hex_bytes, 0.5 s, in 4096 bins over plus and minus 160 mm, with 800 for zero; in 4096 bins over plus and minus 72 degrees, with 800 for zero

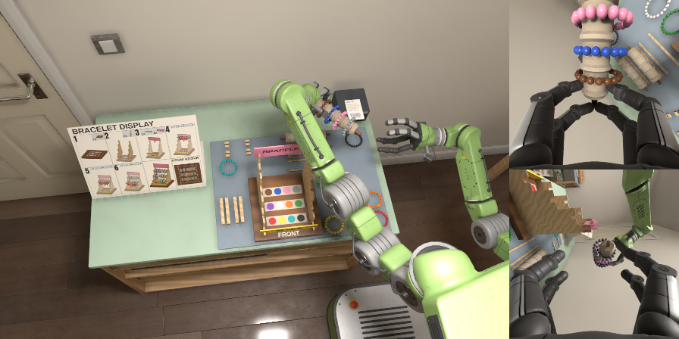R 425 1181 657, -100 1 0, -1 -100 2, 86, tips 19 -50 147, 18 52 147, -18 51 146, -18 -51 146. L 204 1139 761, 44 77 46, -52 63 -57, 29, tips 18 24 146, 18 -22 146, -18 -7 140, -18 9 142. Base. Camera 1474, 1 91 42, 100 -1 0

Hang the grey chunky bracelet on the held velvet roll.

7FD8077AA80080080071080082E80180077880180077280180088D8017E7A4E3EB8D6725719E1E800800800800800800800800800800800800800800800
